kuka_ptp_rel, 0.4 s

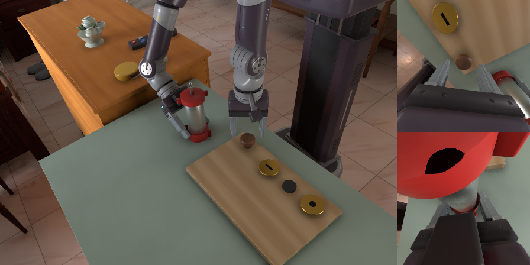R joints -12 101 0 48 -115 -58 38, 486 77 806, -18 75 -64, 97 23 -1, 67. L joints 5 45 40 89 -1 5 -130, 396 219 857, 0 0 -100, 82 -58 0, 63. Torso joints 833. Base. Camera 739 698 1452, -27 -65 -71, -87 48 -11

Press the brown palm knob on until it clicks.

R: PTP_REL {A1 0.00, A2 -0.06, A3 0.05, A4 0.08, A5 0.05, A6 0.03, A7 -0.09}
R: GRIP(57.6)
L: PTP_REL {A1 0.03, A2 5.84, A3 0.20, A4 -4.49, A5 -0.30, A6 -1.57, A7 0.27}
